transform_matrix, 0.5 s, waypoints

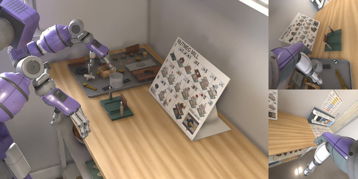R 457 -155 312, 0 0 -100, 100 0 0, 96, tips 15 -12 123, 21 106 124, 4 106 125, -13 107 122. L 249 523 129, 4 20 -98, -100 6 -3, 68, tips 15 9 124, 15 -103 124, 6 -44 74, -10 -40 66. Base. Camera 1023 -1071 1120, -30 79 -54, 93 36 0
right matrix: -0.001 1.000 0.000 0.457 1.000 0.001 0.001 -0.155 0.001 0.000 -1.000 0.312; gripper: 0.096; thumb: 0.015 -0.012 0.123; index: 0.021 0.106 0.124; middle: 0.004 0.106 0.125; ring: -0.013 0.107 0.122
left matrix: -0.057 -0.998 0.039 0.249 -0.978 0.064 0.199 0.523 -0.201 -0.027 -0.979 0.129; gripper: 0.068; thumb: 0.015 0.009 0.124; index: 0.015 -0.103 0.124; middle: 0.006 -0.044 0.074; ring: -0.010 -0.040 0.066
base: 0.000 0.000 0.000

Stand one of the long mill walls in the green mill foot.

right matrix: -0.001 1.000 0.000 0.457 1.000 0.001 0.000 -0.154 0.000 0.000 -1.000 0.312
left matrix: 0.503 -0.859 -0.100 0.106 -0.840 -0.512 0.176 0.627 -0.203 -0.005 -0.979 0.110; index: 0.015 -0.102 0.125; middle: 0.006 -0.044 0.073; ring: -0.010 -0.041 0.065
